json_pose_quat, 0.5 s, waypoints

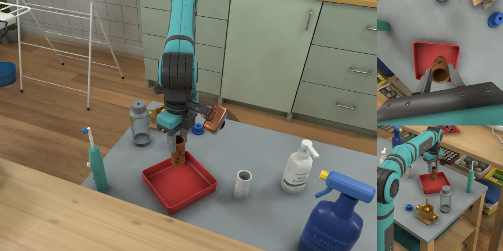R 570 403 140, -1 -1 -100, -100 -5 1, 39. Camera 1043 818 713, -61 -49 -63, -64 77 2
{"arm": {"position": [0.570, 0.403, 0.140], "rotation": [0.004, 0.725, -0.689, 0.000], "gripper": 0.039}}

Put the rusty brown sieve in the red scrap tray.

{"arm": {"position": [0.590, 0.427, 0.123], "rotation": [0.002, 0.725, -0.689, 0.000], "gripper": 0.035}}
